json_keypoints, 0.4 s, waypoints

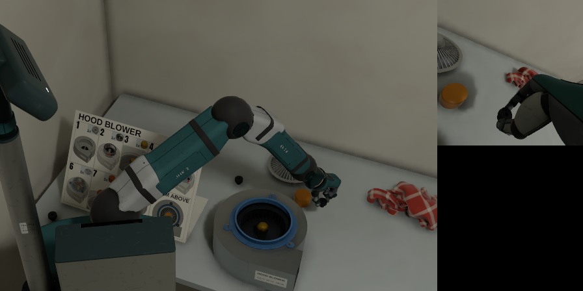R 298 -601 109, 0 -1 -100, 34 -94 1, 9, tips 15 29 124, 15 62 125, 7 44 63. Base. Camera -961 -40 1569, 72 -13 -68, -15 -99 4
{"arm": {"points": [297.7, -600.2, 229.2, 293.2, -587.1, 109.1, 303.4, -614.8, 109.4], "thumb": [15.4, 28.7, 124.0], "index": [15.3, 62.2, 125.1], "middle": [6.7, 44.2, 62.9]}, "base": [0.0, 0.0, 0.000]}

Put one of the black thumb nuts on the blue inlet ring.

{"arm": {"points": [199.8, -517.1, 313.1, 197.5, -507.4, 193.1, 202.1, -526.8, 193.1], "thumb": [17.0, 43.9, 119.9], "index": [17.3, 47.5, 120.1], "middle": [6.6, 44.2, 62.7]}, "base": [0.1, 0.0, 0.000]}
